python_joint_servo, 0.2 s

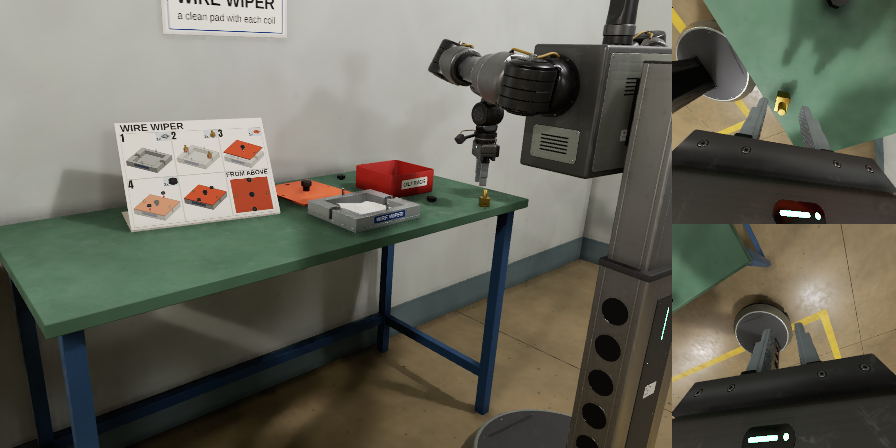R joints 114 55 -121 140 -73 1 -2, 358 -341 138, 0 0 -100, -12 -99 0, 30. L joints 97 -15 -111 77 -69 12 60, 482 -85 85, 0 0 -100, 85 -53 0, 44. Torso joints 784. Base. Camera -709 1219 481, 80 -51 -31, -53 -85 2
right.servo_j([1.991, 0.967, -2.105, 2.451, -1.275, 0.009, -0.028])
right.gripper.move(0.030)
left.servo_j([1.701, -0.259, -1.941, 1.337, -1.202, 0.214, 1.049])
left.gripper.move(0.044)
torso.move(0.784)
base.move(0.000, 0.000, 0.000)

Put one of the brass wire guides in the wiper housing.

right.servo_j([1.992, 0.967, -2.105, 2.450, -1.275, 0.011, -0.029])
left.servo_j([1.651, -0.309, -1.979, 1.294, -1.170, 0.190, 1.061])
